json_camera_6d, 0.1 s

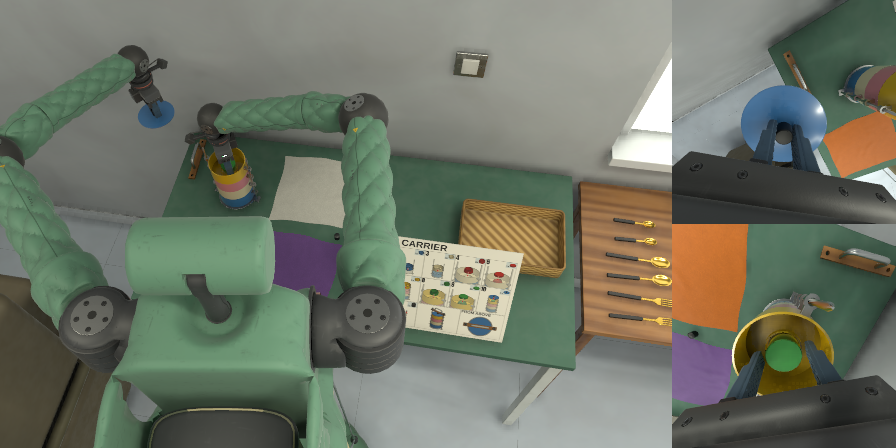R -337 -189 1871, 4 51 86, -32 -81 50, 56. L -563 -352 1875, 4 51 86, 63 65 -42, 21. Base. Camera 1672, -5 -51 -86
{"right": {"position": [-0.337, -0.189, 1.871], "rotation": [-0.948, 0.292, -0.128, -0.316, -0.808, 0.497], "gripper": 0.056}, "left": {"position": [-0.563, -0.352, 1.875], "rotation": [0.777, -0.558, 0.292, 0.628, 0.654, -0.421], "gripper": 0.021}, "base": [0.000, 0.000, 0.000]}

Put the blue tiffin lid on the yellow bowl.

{"right": {"position": [-0.338, -0.191, 1.868], "rotation": [-0.948, 0.292, -0.128, -0.316, -0.808, 0.497], "gripper": 0.056}, "left": {"position": [-0.562, -0.352, 1.874], "rotation": [0.774, -0.561, 0.294, 0.632, 0.651, -0.420], "gripper": 0.013}, "base": [0.000, 0.000, 0.000]}
